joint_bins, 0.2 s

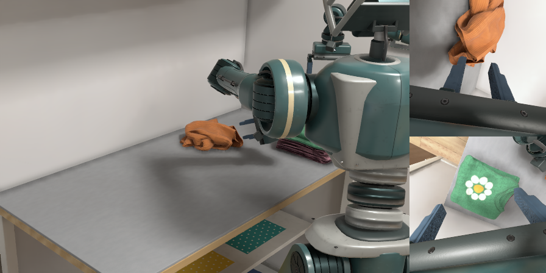R joints 104 23 -90 82 -80 98 -109, 505 -88 1060, 2 -3 -100, 20 98 -2, 110. L joints 86 12 -123 84 29 -90 38, 599 147 862, 76 50 -42, 35 23 91, 37. Torso joints 378. Base. Camera -1138 597 1545, 91 -16 -37, -16 -99 4

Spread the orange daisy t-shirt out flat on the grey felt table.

128 128 128 128 128 128 128 255 121 120 131 106 133 122 128 105 128 128 128 128
